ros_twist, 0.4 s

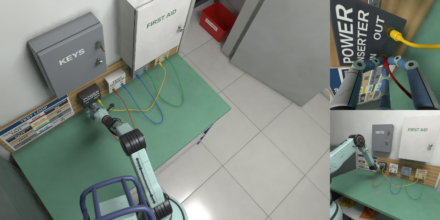R 686 -45 135, 92 13 -36, -38 22 -90, 13, tips 0 -13 146, 14 8 146, -13 9 147. Base. Camera -73 227 1677, 28 -37 -89, -61 -78 13

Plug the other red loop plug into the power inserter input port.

twist: {linear: {x: -0.039, y: -0.009, z: 0.047}, angular: {x: 0.00, y: 0.00, z: -0.02}}
gripper: {position: 0.035}
thumb: {thumb_x: 0.000, thumb_y: -0.023, thumb_z: 0.002}
index: {index_x: 0.018, index_y: 0.012, index_z: 0.003}
middle: {middle_x: -0.022, middle_y: 0.012, middle_z: 0.001}
cmd_vel: {linear: {x: 0.000, y: 0.000}, angular: {z: 0.000}}
